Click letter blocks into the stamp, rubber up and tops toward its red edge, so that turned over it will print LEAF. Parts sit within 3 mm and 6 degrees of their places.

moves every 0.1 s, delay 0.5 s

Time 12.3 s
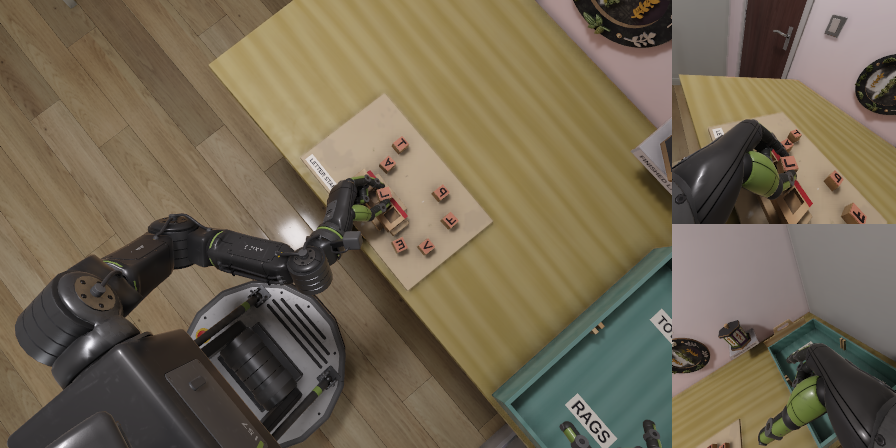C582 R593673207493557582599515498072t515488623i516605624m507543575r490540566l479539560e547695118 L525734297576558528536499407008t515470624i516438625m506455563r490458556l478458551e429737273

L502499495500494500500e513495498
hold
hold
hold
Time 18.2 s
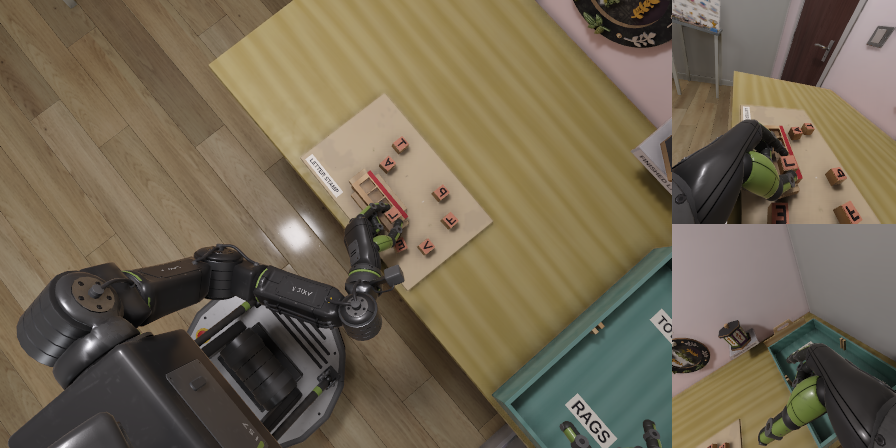C582 R593673207493557582599515498072t515488623i516605624m507543575r490540566l479539560e547695118 L529738288563559550562499422015t515473624i516431625m506455563r490457557l478459551e446736262

L499484491499504502500r500500502l501500502e505497503
L497487482497508505500r500500502e505496506
L496495472496512508500r500500502l500500502e501499502
L496504468496513509500r500500502l500500502e498502496
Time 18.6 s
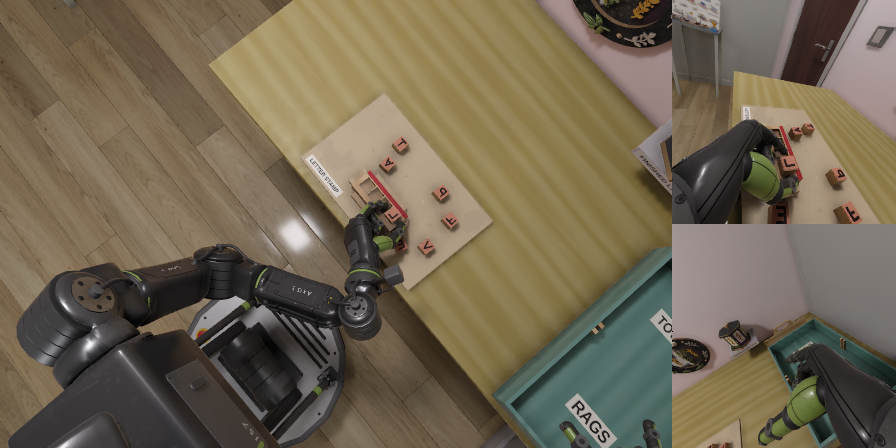C582 R593673207493557582599515498072t515488623i516605624m507543575r490540566l479539560e547695118 L529737288563559550562499422020t515478624i516429625m507457572r490459562l478460556e446736262

L497507474497511507500
L498507483497507504500
L499504492498503502500
hold
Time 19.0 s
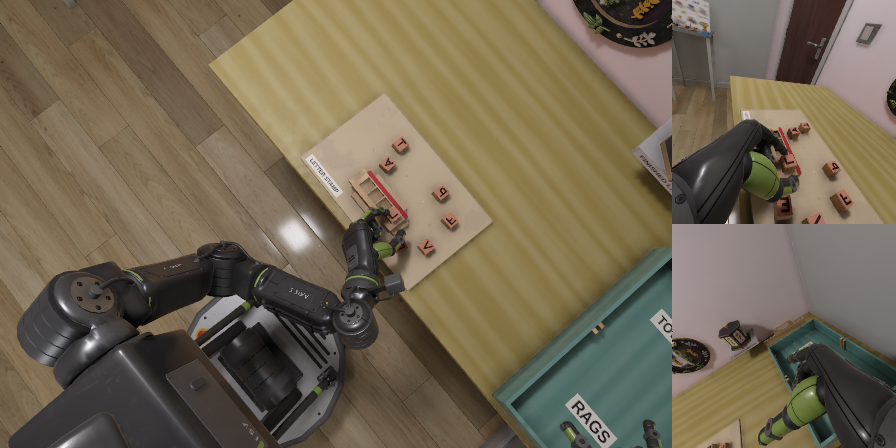C582 R593673207493557582599515498072t515488623i516605624m507543575r490540566l479539560e547695118 L528733280564566540553500415020t515478625i516429625m507456574r490460565l479460558e447735263

L499499500
hold
hold
hold
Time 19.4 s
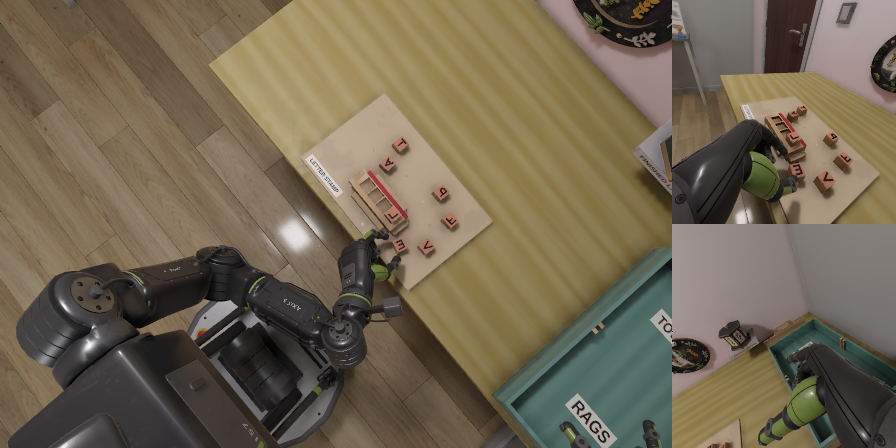C582 R593673207493557582599515498072t515488623i516605624m507543575r490540566l479539560e547695118 L527736272563572530543501410020t515478625i516429625m507456574r490460566l478461560e446736261

hold
L498500501
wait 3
L502503502500501500500
L506507503
L508511505
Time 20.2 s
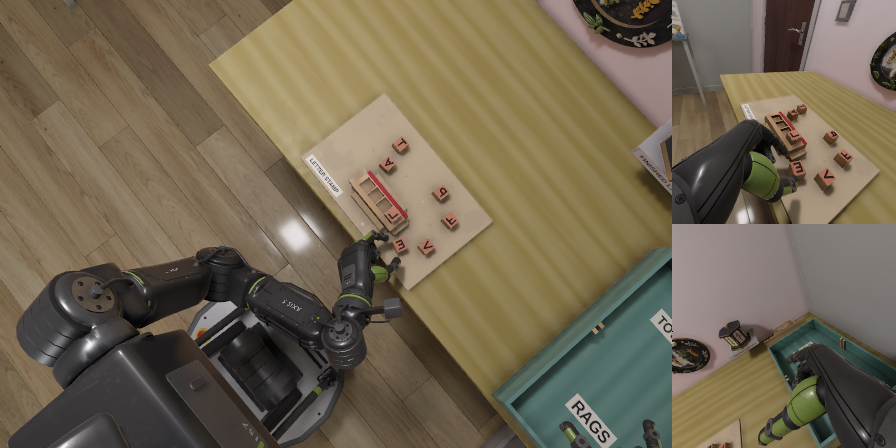C582 R593673207493557582599515498072t515488623i516605624m507543575r490540566l479539560e547695118 L527736272563572530543501410020t515478625i516429625m507456574r490460566l478461560e446736261

L509513505500501499500t500494500i500505500
L506511504
L501506502t500494500
L499502500t500495500i500505500
Lt500495500i500505500
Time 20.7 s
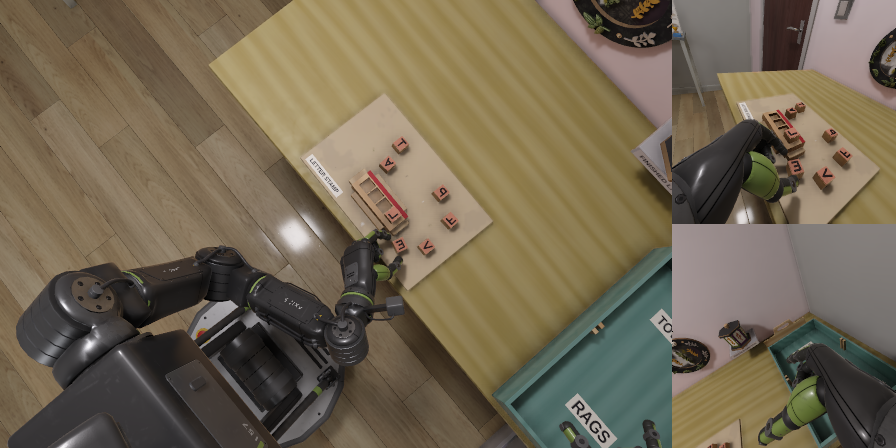C582 R593673207493557582599515498072t515488623i516605624m507543575r490540566l479539560e547695118 L530740273563572530542501409020t515478625i516429625m507456574r490460566l478461560e446736261

Lt500499499i500501499
Lt500492497i501508497m500500499r500500499l501500499
Lt501484495i502515495m500500497r500500497l501500497
Lt501480494i502519494
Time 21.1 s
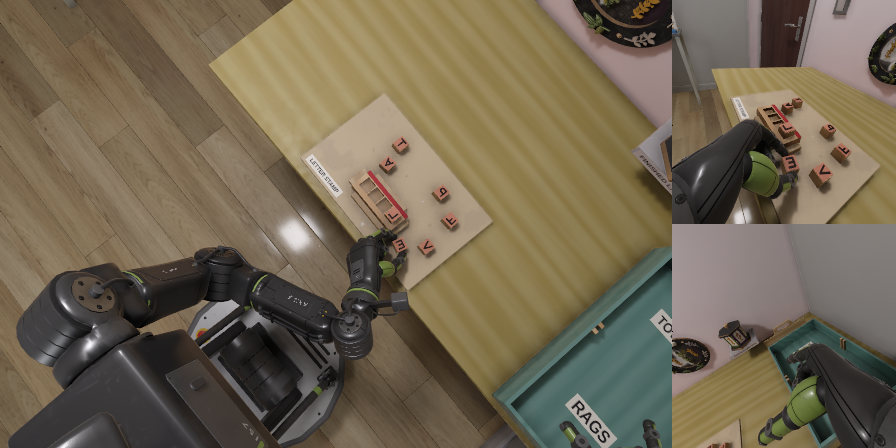C582 R593673207493557582599515498072t515488623i516605624m506543575r490540566l479539560e547695118 L532743274564571529541500409011t516472625i516434626m507456574r490460566l478461560e445736261

L499498500t501481494m500500497r500500497
L498492502501503500500m500500497r500500497l500500498
L498484504501506500500i503518494m500500497l500500498e499497512
L496473508500510500500m500500497r500500497l500500498e498495520
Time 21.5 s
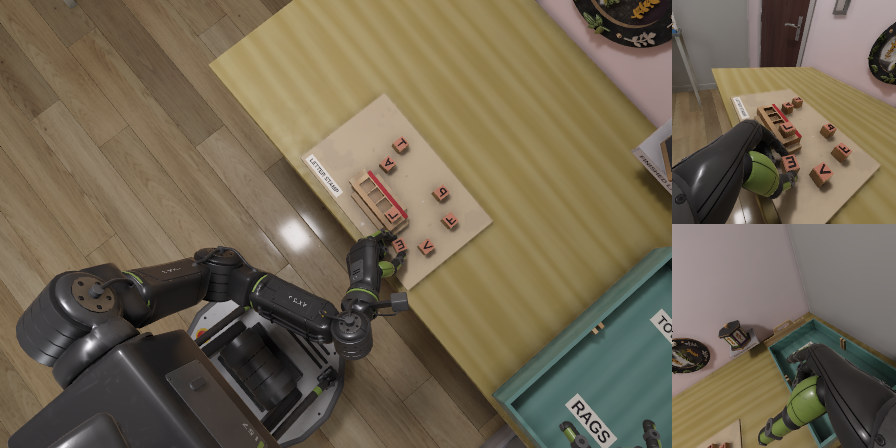C582 R593673207493557582599515498072t515488623i516605624m507543575r490540566l479539560e547695118 L532743274563572529541500409009t516470624i516435625m507456573r490459565l479460558e445736261

L495466511500515500500m500500497r500500497l501499498e495494525
L495472512500517500500e489495526
L495481512500518500500m500500497r500499497l500499498
L495490512500519500500
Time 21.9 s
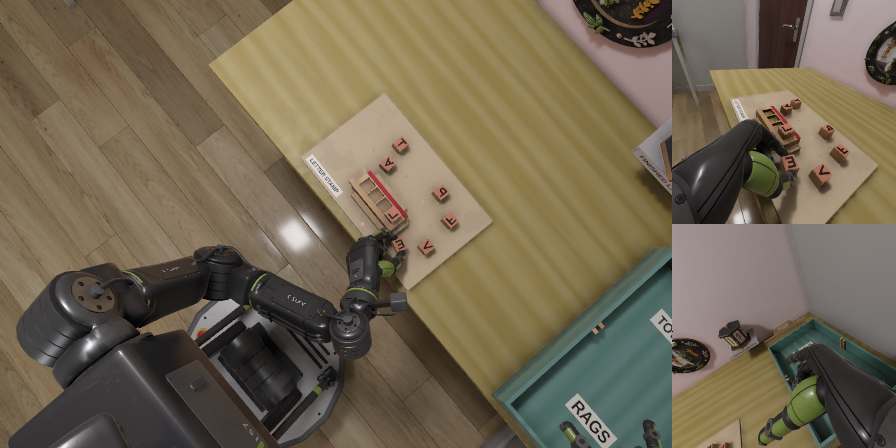C582 R593673207493557582599515498072t515488623i516605624m507543575r490540566l479539560e547695118 L531740274565571527537501407009t515469624i515436625m507456569r490460561l479460555e445736263

L495496513500519500500m500500497l500500498
L495499513500518500500
L495499512500518500500m500499498r499499499l500499499e473490527
L495499512500518499500e473487528
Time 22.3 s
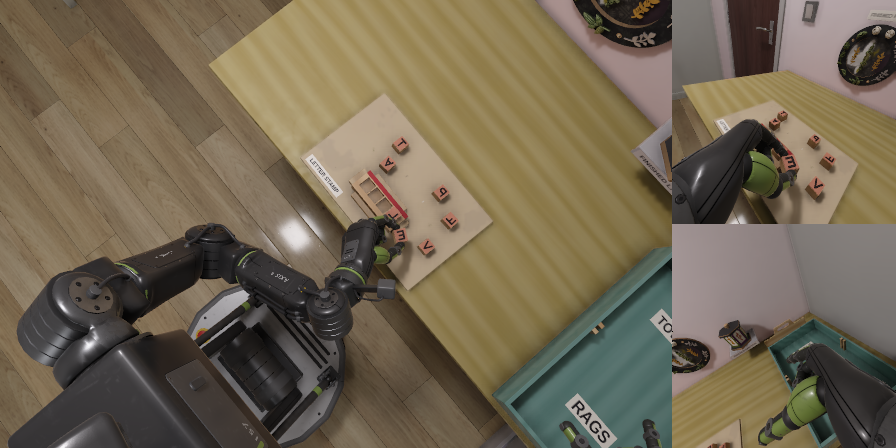C582 R593673207493557582599515498072t515488623i516605624m507543575r490540566l479539560e547695118 L530729279569572510514501401009t515469624i515436625m507456566r491459558l479459553e440734274

L496499512500518499500
L496499512500519500500
L496499512500519500500
L496499512500518500500
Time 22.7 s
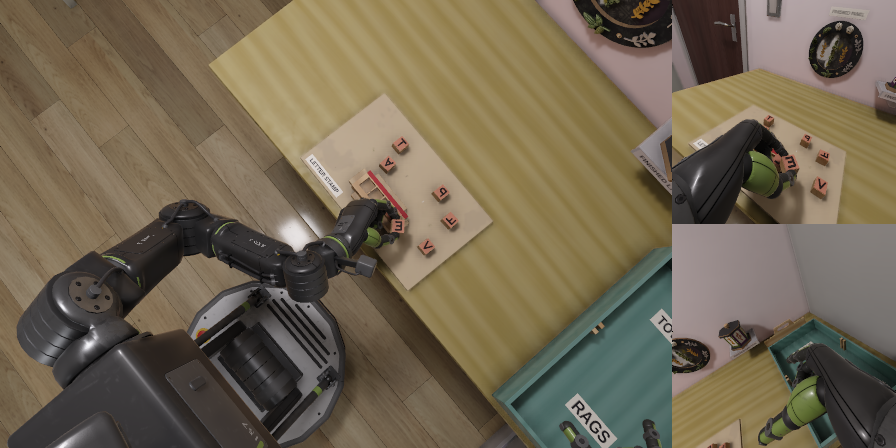C582 R593673207493557582599515498072t515488623i516605624m507543575r490540566l479539560e547695118 L529728283569572493490500401009t515469624i515436625m507456563r491459557l479459551e432732283

L496499512500518500500
L496500512500518500500
L496501512500518500500
L496503512500518500500
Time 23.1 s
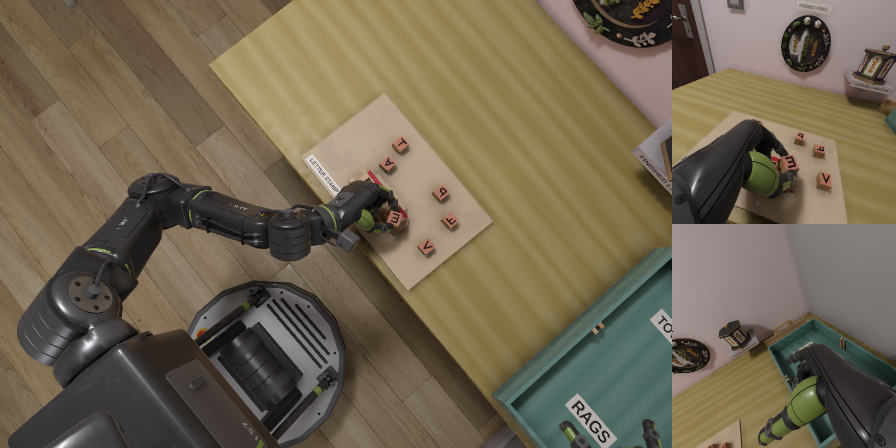C582 R593673207493557582599515498072t515488623i516605624m507543575r490540566l479539560e547695118 L527728288563572472459500409009t515469624i515436625m507455562r490458556l478458551e418724297

L497503511500517500500
L497502508500512500500
L498501505500508499500e497488508
hold
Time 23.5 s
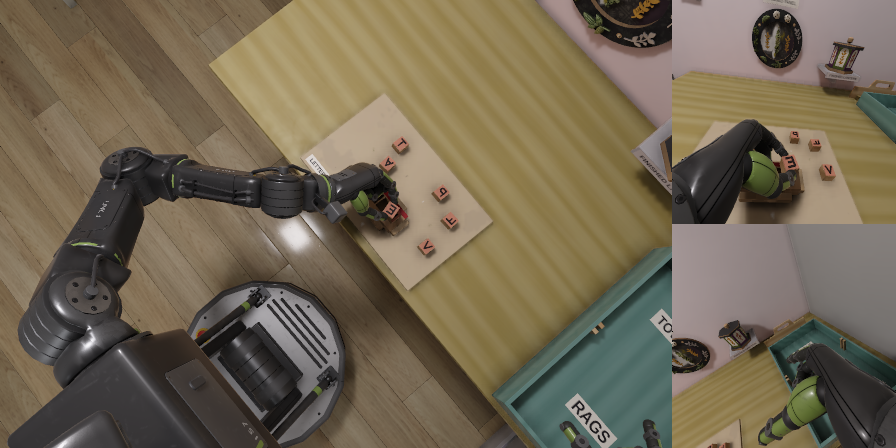C582 R593673207493557582599515498072t515488623i516605624m507543575r490540566l479539560e547695118 L526729292553572456436500423009t515469624i515436625m507455562r490458556l478458551e411715305

hold
hold
hold
hold
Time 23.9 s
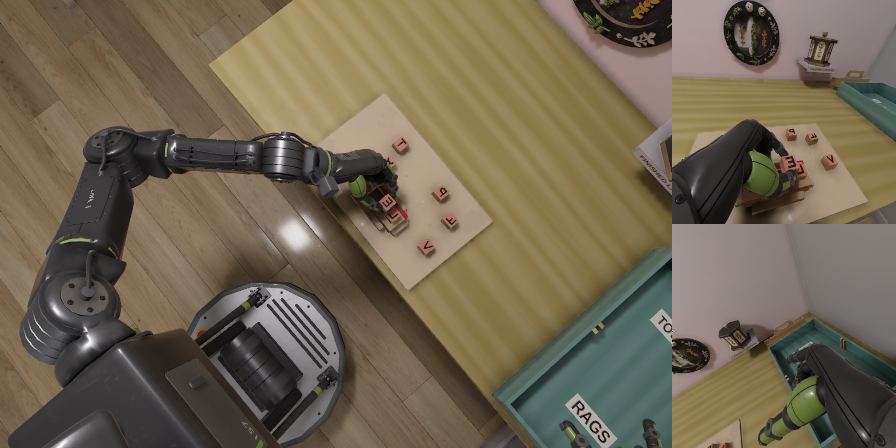C582 R593673207493557582599515498072t515488623i516605624m507543575r490540566l479539560e547695118 L525730296544572447423501437009t515469624i515436625m507455562r490458556l478458551e409708311

hold
L498500501499501500500
L498501501
L499504501499501500500
L499508500
L499510500
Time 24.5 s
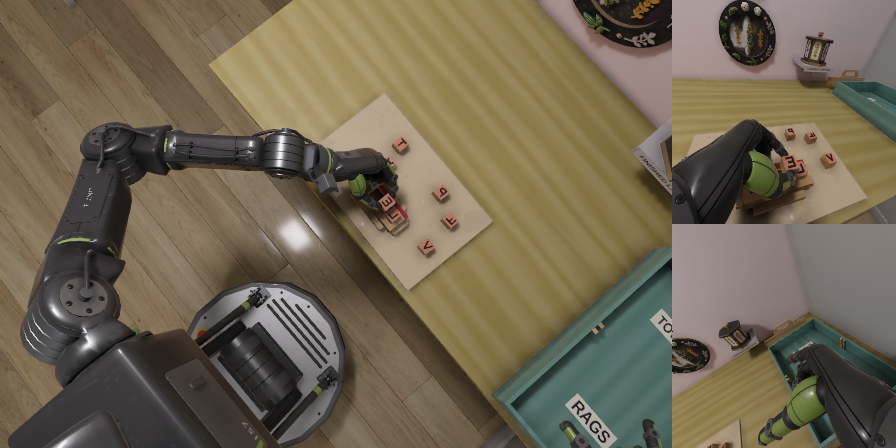C582 R593673207493557582599515498072t515488623i516605624m507543575r490540566l479539560e547695118 L525730296544572446422501437009t515469624i515436625m507455562r490458556l478458551e409707311

L499510500
L498508500
L498506499
L499505500
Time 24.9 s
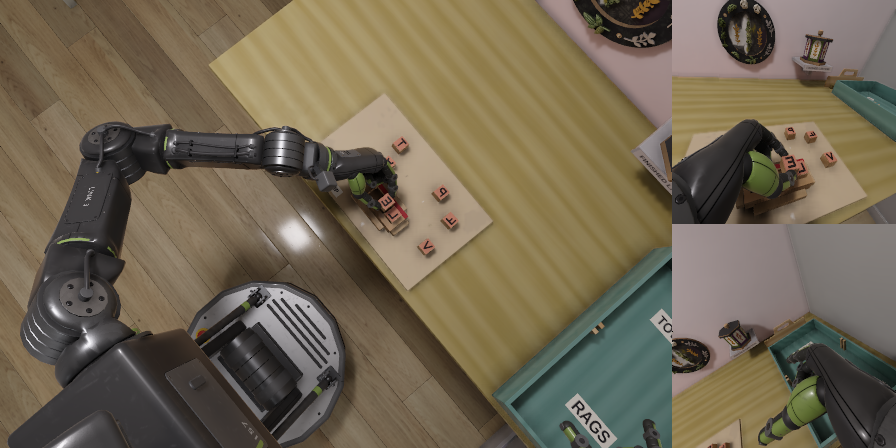C582 R593673207493557582599515498072t515488623i516605624m507543575r490540566l479539560e547695118 L525732296543571445421500438009t515469624i515436625m507455562r490458556l478458551e408707311

L499504500
hold
hold
hold
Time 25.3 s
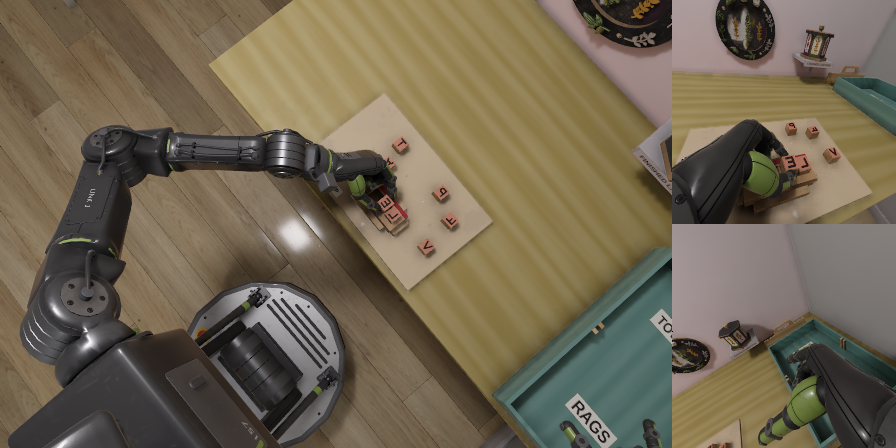C582 R593673207493557582599515498072t515488623i516605624m507543575r490540566l479539560e547695118 L525736296543571445421500438009t515469624i515436625m507455562r490458556l478458551e408709310

L499501500t503471488i506529488m500500501r500499500
L498502499t505461480i508539479
L498503499t504460479
L498505500t504460479i508540478
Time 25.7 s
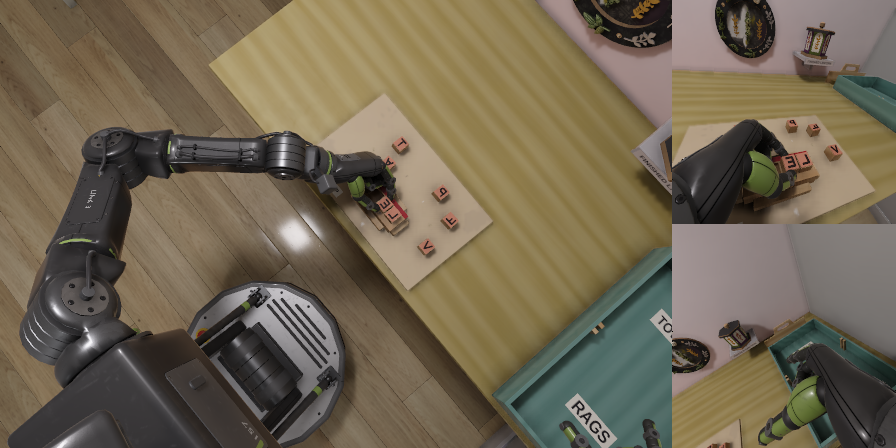C582 R593673207493557582599515498072t515488623i516605624m507543575r490540566l479539560e547695118 L525738296543571445421500438009t515469624i515435625m507455562r490458556l478458551e408709310

L499508500
L499512500
L499515499
L499518499
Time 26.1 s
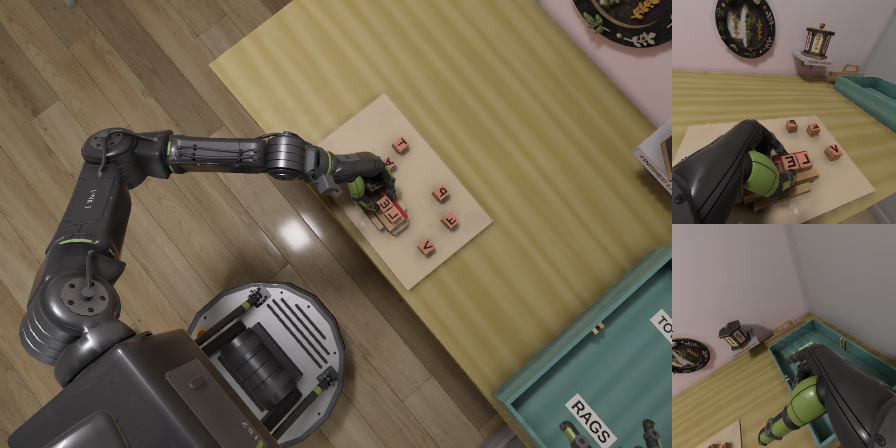C582 R593673207493557582599515498072t515488623i516605624m507543575r490540566l479539560e547695118 L524738296543571445421500438008t516468624i515436625m507455563r490457556l478458551e408709309

L499520499t504460479m500500499r500499499
L499521499
hold
L500519498
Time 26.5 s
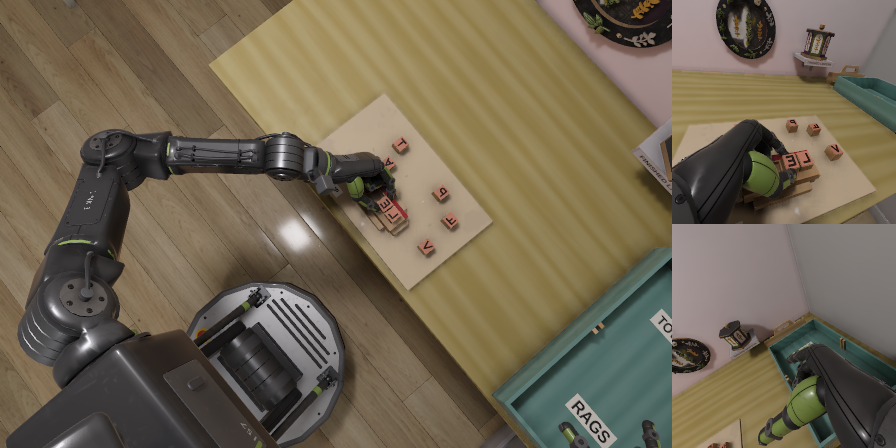C582 R592673207493557582599514498072t515488623i516605624m507543575r490540566l479539560e547695118 L524739296545570445421502438007t517468624i516435625m507455563r490457556l478458551e408710309

L500514498
L500508498
L500503498
L500498499
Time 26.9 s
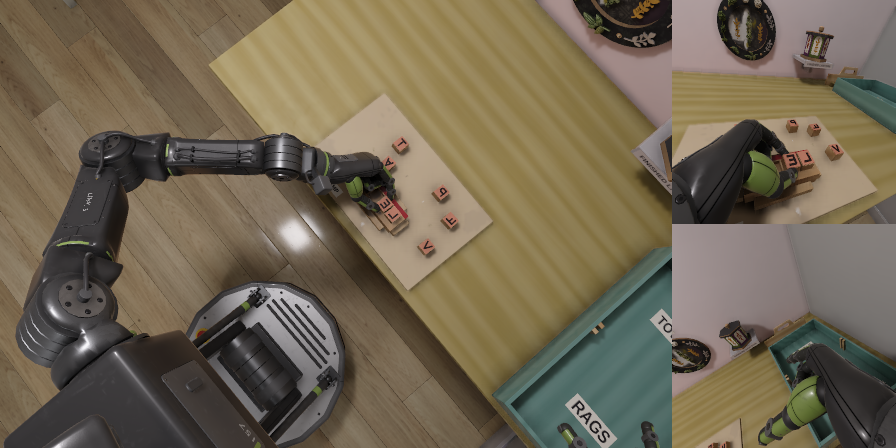C582 R592673206494556582599514498072t515488623i516605624m507543575r490540566l479539560e547695118 L524739296546570445421503438007t519468624i517435625m507455562r490457556l478458551e407710309

L499496499
L499494499
hold
hold
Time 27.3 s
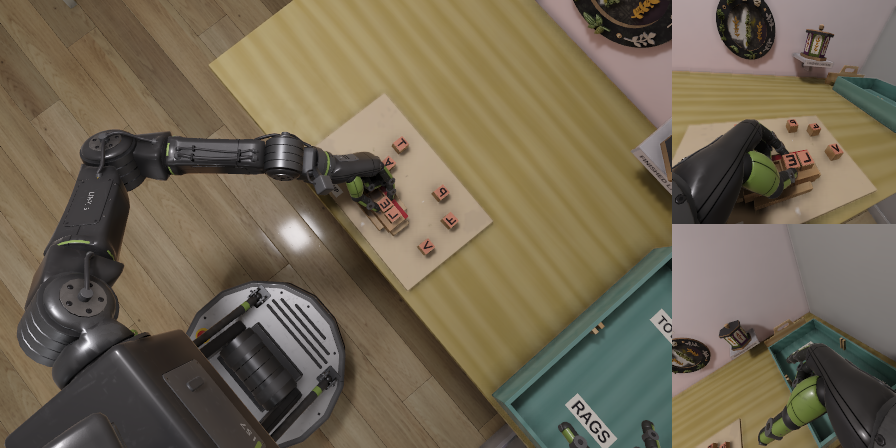C582 R592673207494557582599514498072t515488623i516605624m507543575r490540566l479539560e547696118 L524739296544571445421501439007t517468624i516435625m507455562r490457556l478458551e408710309

hold
L499498500
hold
L499498500
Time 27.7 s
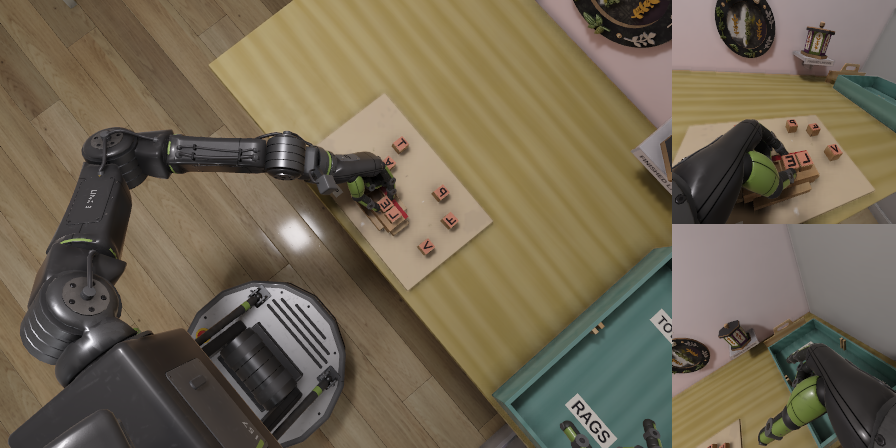C582 R593673207493557582599515498072t515488623i516605624m507543575r490540566l479539560e547695118 L524737296543571445421500438008t516468624i516435625m507455562r490457556l478458551e408709309

hold
L499498500
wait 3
L499502500
L499504500t504469486i505532486
L499503499t501489497i501512497
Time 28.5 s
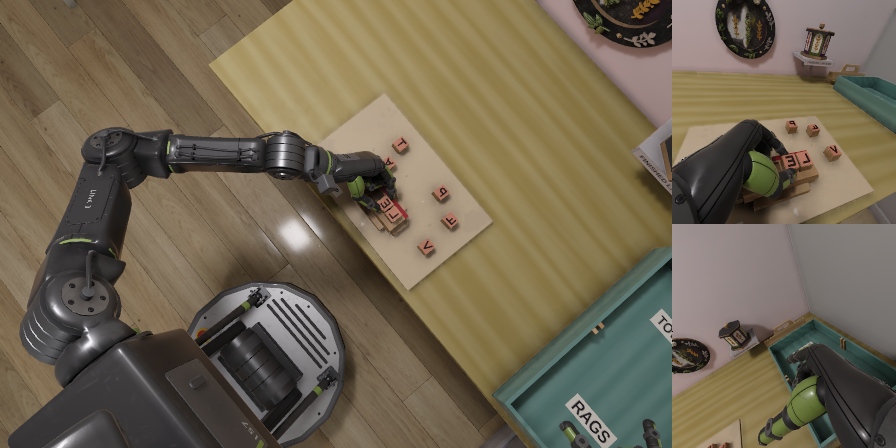C582 R593673207493557582599515498072t515488623i516605624m507543575r490540566l479539560e547695118 L524737296543571445421500438008t516468624i516435625m507455562r490457556l478458551e408709310

L499501499t500501500i500499500
Lt500503500i500497500
Lt500504500i500495500
Lt500509500i500493500m500501505r500502504l501502502
Lm500502507r500501503l501503503
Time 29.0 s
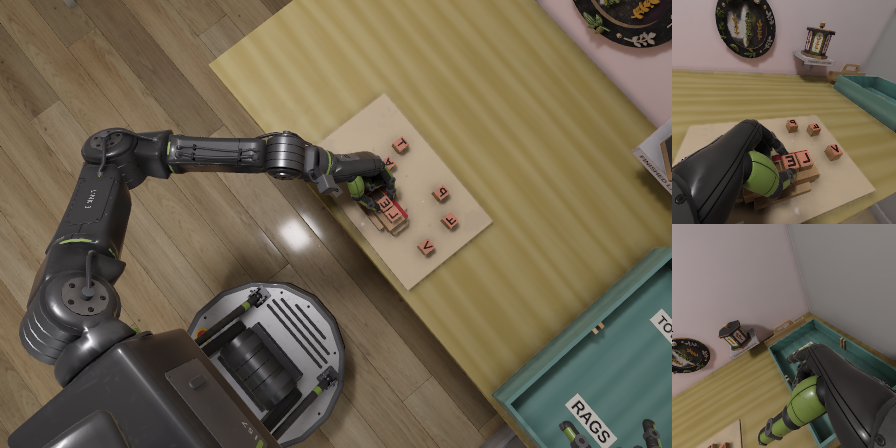C582 R593673207493557582599515498072t515488623i516605624m506543575r490540566l479539560e547695118 L524738296543571445421500438008t516468624i516435625m507455562r490457556l478458551e408709309

Lt500505500i500499500m499501508r500502507l500501504
Lt500501500i500502500m499500506r500501504l500501503
L499496500500497500500m500500505
L499492501500494501500m500500502r500500502l500500502
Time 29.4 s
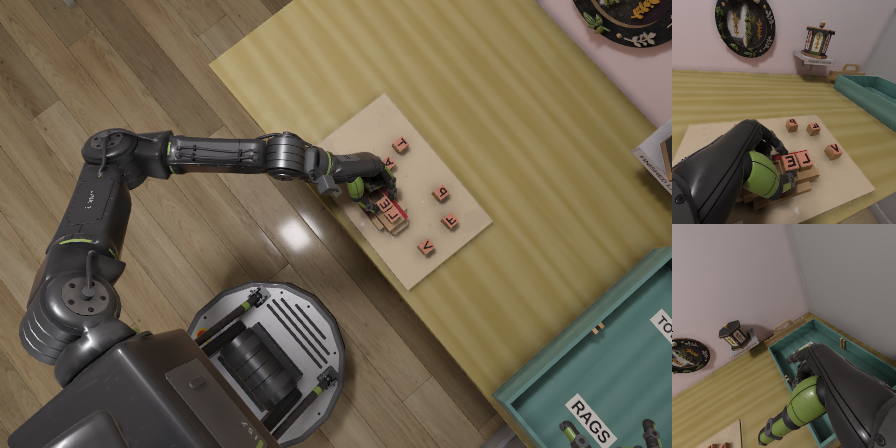C582 R593673207493557582599515498072t515488623i516605624m507543575r490540566l479539560e547695118 L524738296543571445421500438014t516472624i516431625m507455562r490457556l478458551e408710309

L498488503500490503500m500500502r500500502l500500502
L498485505500485504500r500500502
L499487506500482504500r500500502l501500502
L499491506500481504500
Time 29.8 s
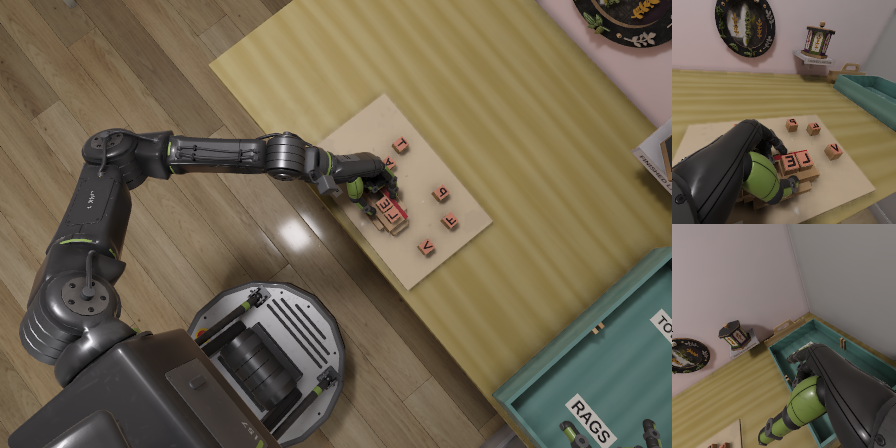C582 R593673207493557582599515498072t515488623i516605624m507543575r490540566l479539560e547695118 L524738296544571445422500437020t515478624i516429625m506457572r490459562l478461556e408710309

L499495506500481504500l501500502
L499497505500481504500r500501501l500500501e515508494
L499498505501481505500
L500498506501482505500
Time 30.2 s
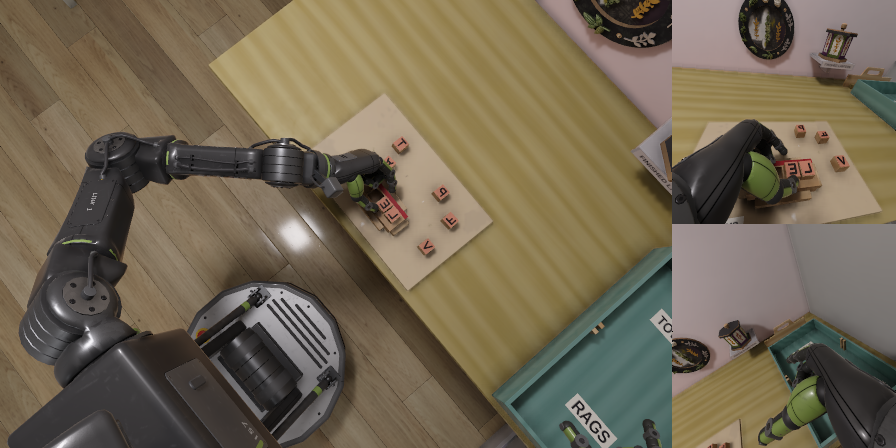C582 R593673207493557582599515498072t515488623i516605624m507543575r490540566l479539560e547695118 L524733298550574455437496423020t515478624i516429625m506457574r490459565l478461558e410712307

L500499505500482504500
L499499505500481504500
L499499505500481505500
L500499506500481505500
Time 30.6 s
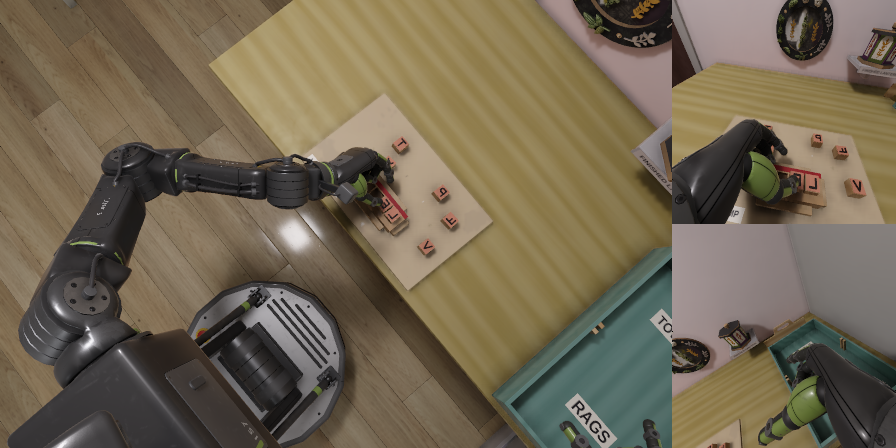C582 R593673207493557582599515498072t515488623i516605624m507543575r490540566l479539560e547695118 L525732302556578471462493408020t515478624i516429625m506457574r490460566l479461559e416716304

L500499506500481505500
L500499505500482505500e526499494
L500499506500482505500
L500499507501481504500
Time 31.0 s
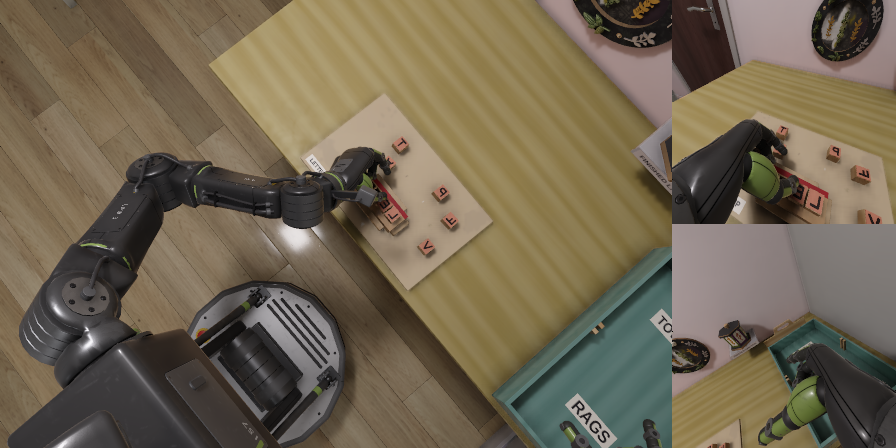C582 R593673207493557582599515498072t515488623i516605624m507543575r490540566l479539560e547695118 L525732304557582487489492401020t515478624i516429625m506457574r490460566l479461559e426720301

L500499506500481504500
L501498505500482504500e528500486
L502499506501483504500e531517460
L500502506501483504500e532524442
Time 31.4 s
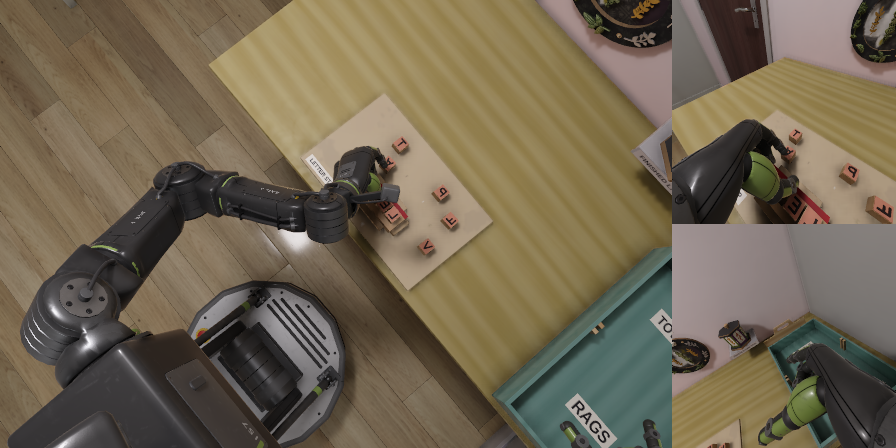C582 R593673207493557582599515498072t515488623i516605624m507543575r490540566l479539560e547695118 L525732308552585503518492402020t515478624i516429625m506457574r490460566l479461559e437720297

L498508505500483505500e528515448
L499508506500483504500e525503462
L500508506500486503500e521498474
L499506504501490503500e514497485
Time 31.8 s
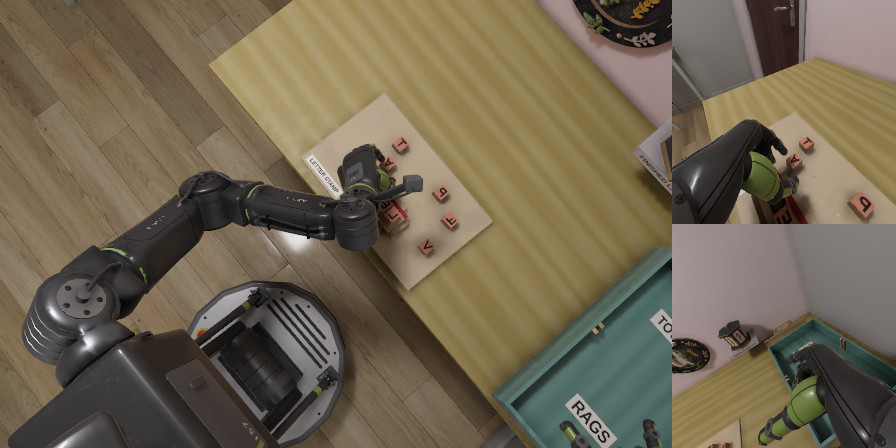C582 R593673207493557582599515498072t515488623i516605624m507543575r490540566l479539560e547695118 L526731311544588517544495410020t515478624i516429625m506457574r490460566l479461559e449723288

L499502502501494502500e508498493
hold
hold
L499499500
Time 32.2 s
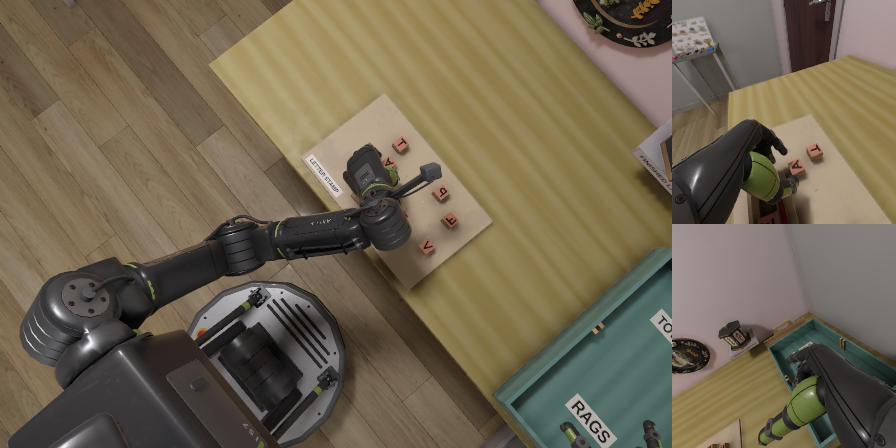C582 R593673207493557582599515498072t515488623i516605624m507543575r490540566l479539560e547695118 L526735313533591525564498423020t515478624i516429625m506457574r490460566l479461559e460726270

L499501501
L500504501e497500504
L501508501500501499500e496500506
L501510502e496501505
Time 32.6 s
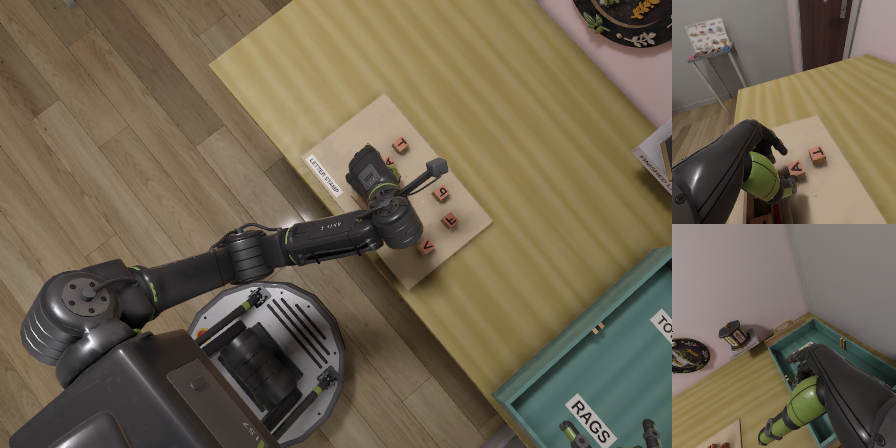C582 R593673207493557582599515498072t515488623i516605624m507543575r490540566l479539560e547695118 L526736314530591528568500427020t515478624i516429625m506457574r490460566l479461559e462725268

L502511502501501500500e497500505
L502510502t499496500i499504500e497499505
L501506502e498499506
L500503501i500505500e499499505
Lt500497500i500505500e500499503
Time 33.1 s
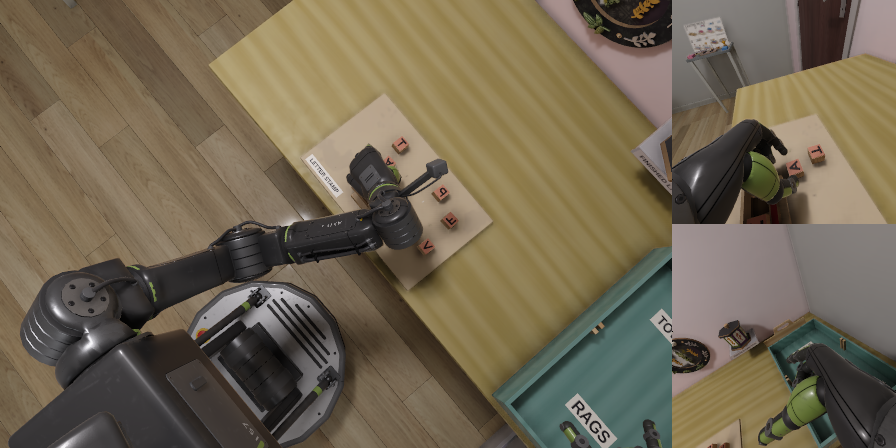C582 R593673207493557582599515498072t515488623i516605624m507543575r490540566l479539560e547695118 L527739314531591528568499426020t515478624i516429625m506457574r490460566l479461559e460726270

L499500500t500497500i500505500
Lt500497500i500505500
Lt500497500i500506500
Lt500499501i500501500
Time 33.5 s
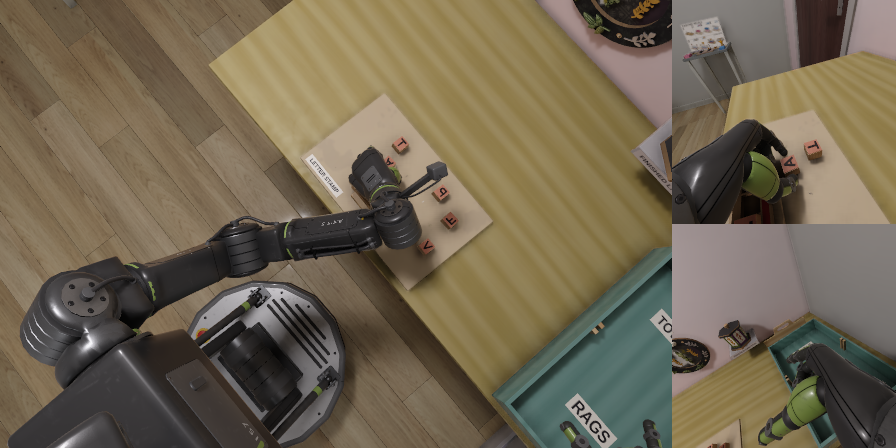C582 R593674207493557582599515498072t515488623i516605624m507543575r490540566l479539560e547695118 L528743315531591529567500426015t515475624i515432625m506457574r490460566l479461559e459725272

L499499500t501494499i501507498r500500499
Lt501486496i502514495m500500497r500500497l501500497
Lt502480493i504520492
Lm500500497r500500497
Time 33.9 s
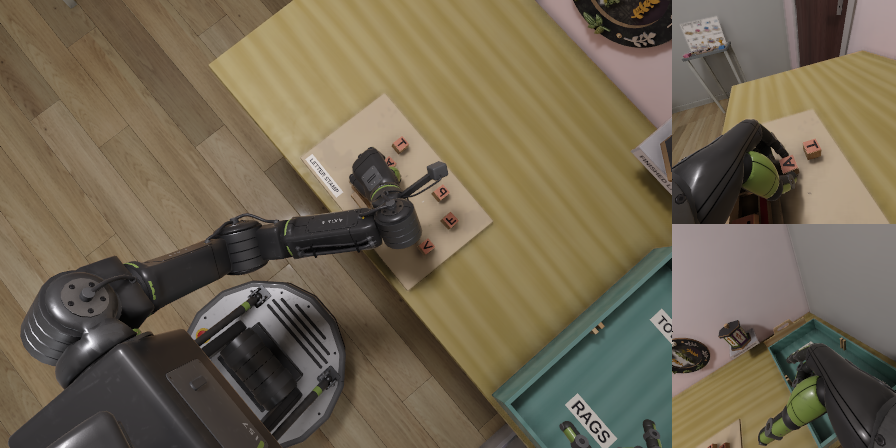C582 R593673207493557582599515498072t515488623i516605624m507543575r490540566l479539560e547695118 L528743315531591529567500426011t515472624i515436626m506457574r490460566l479461559e459725273

L499500500t502480494i503520493m500500497r500500497l501500497
Lm500500497r500500497
Lm500500497r500500497
Lm500500497r500500497l500500498
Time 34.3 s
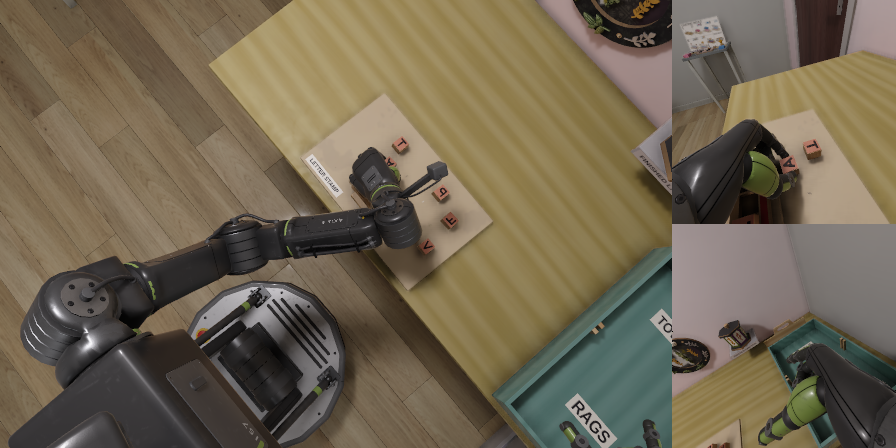C582 R593673207493557582599515498072t515488623i516605624m507543575r490540566l479539560e547695118 L528743315531591529567500426008t515471624i515438625m506456573r490460564l479461558e459725273

hold
L498499501500502500500m500500497r500499498l500499498
L497498501500504500500
L496497503500508500500m500500497r499499498
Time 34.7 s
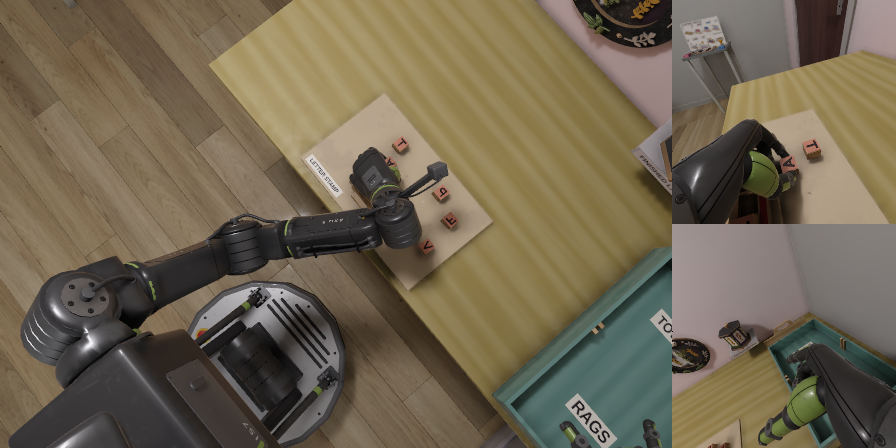C582 R593673207493557582599515498072t515488623i516605624m507543575r490540566l479539560e547695118 L528743315531591529567500426008t515470624i515439625m506456569r490460561l479461555e459725273

L495495505500513499500
L493494506500516499500m500499498r499499499l500499499
L493495506500517500500
L493497507500518500500
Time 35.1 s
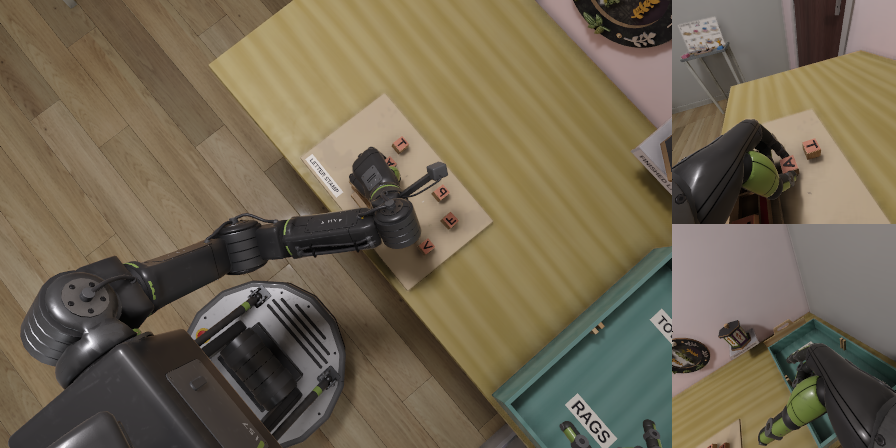C582 R593673207493557582599515498072t515488623i516605624m507543575r490540566l479539560e547695118 L528743315532591528565500424008t515471624i515439626m506456565r491460558l479460552e458726273

L493499507500518500500r500498499l500499499
L493499506501518500500e475502515
L493499506501518499500
L493499507500518499500
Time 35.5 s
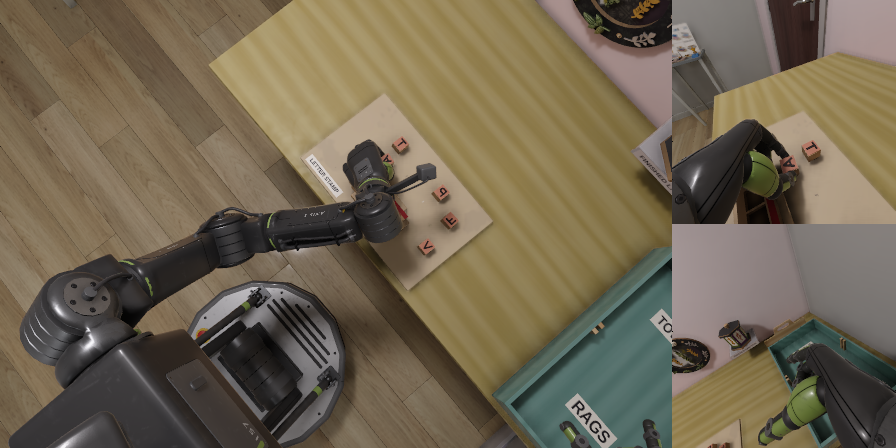C582 R593673207493557582599515498072t515488623i516605624m507543575r490540566l479539560e547695118 L526741317537591520547500412008t515471624i515439626m506455563r490459557l479459551e450728277

L493498507500518500500
L494499506500518500500
L494499506500518500500
L493499507500518500500
